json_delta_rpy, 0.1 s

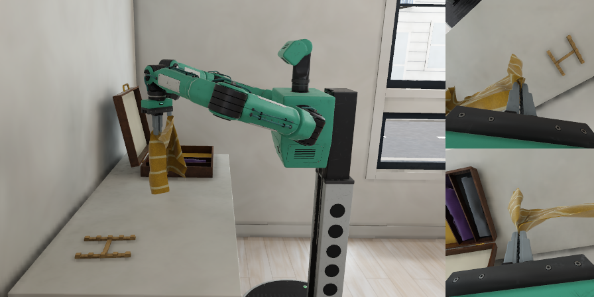R 623 -159 374, 0 1 -100, 0 100 1, 2. L 623 219 369, 1 0 -100, 70 71 1, 3. Base. Camera 405 1667 686, -2 -97 -25, -100 1 2

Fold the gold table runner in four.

{"right": {"position": {"x": 0.3, "y": 0.1, "z": 8.2}, "grip": 0.03}, "left": {"position": {"x": -0.3, "y": 0.1, "z": 8.7}, "grip": 0.00}}
